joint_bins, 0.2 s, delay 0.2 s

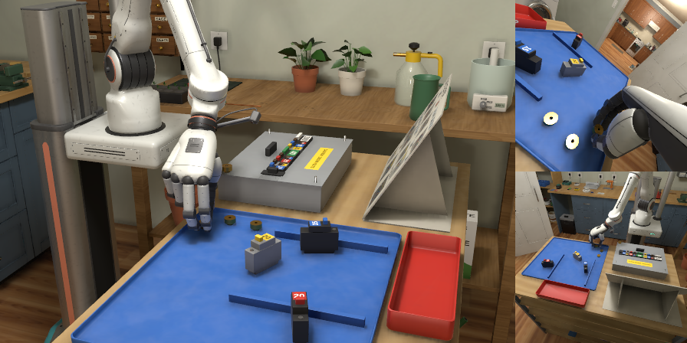R joints 34 17 129 -83 33 108, 436 -353 33, 0 0 -100, 12 -99 0, 17, tips 22 48 176, 34 86 178, 9 86 177, -14 61 79, -31 59 72. Torso joints 578. Base. Camera 953 -1416 599, -32 88 -36, 94 34 -2

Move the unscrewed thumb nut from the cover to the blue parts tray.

128 129 128 129 128 128 39 128 126 128 128 130 128 128 130 128 128 128 128 128 128 128 128 128 128 128
